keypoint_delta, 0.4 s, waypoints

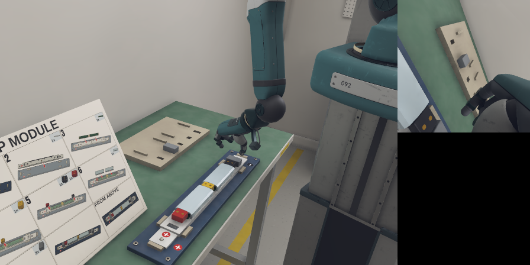R 147 532 1020, 19 89 40, -88 -2 47, 34, tips 15 13 124, 15 81 125, 6 44 74. Base. Camera 606, 4 43 90, 100 -9 0

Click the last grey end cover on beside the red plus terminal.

R364487562479515469487516464t500499500i500500500m500500499 B500500500
